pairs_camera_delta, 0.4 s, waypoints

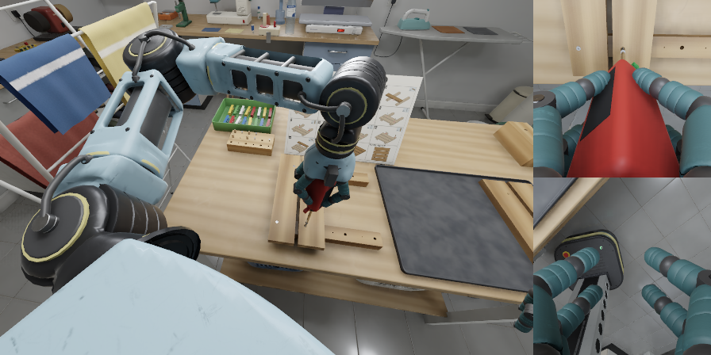R 458 252 315, 0 62 79, 66 59 -46, 35, tips 19 -26 131, 19 26 131, -19 26 131, -19 -26 131. L 107 35 412, 0 63 78, 99 11 -9, 15, tips 21 15 128, 19 -16 130, -19 -15 129, -19 18 130. Base. Head 37 52. Camera 555, 0 -62 -78

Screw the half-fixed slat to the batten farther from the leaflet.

R: position x=+1 y=-1 z=+1 rotation rx=-0.1 ry=+0.0 rz=+0.0 grip=-1 index index_x=+0 index_y=+0 index_z=+0 middle middle_x=+0 middle_y=+0 middle_z=+0 ring ring_x=+0 ring_y=+0 ring_z=+0 | L: position x=+0 y=+7 z=+11 rotation rx=-0.3 ry=-0.1 rz=+0.3 grip=-15 thumb thumb_x=-3 thumb_y=-30 thumb_z=-18 index index_x=+0 index_y=+44 index_z=-34 middle middle_x=+0 middle_y=+43 middle_z=-34 ring ring_x=+0 ring_y=-46 ring_z=-36 | base forward=+0 left=+0 turn_left=+0.0
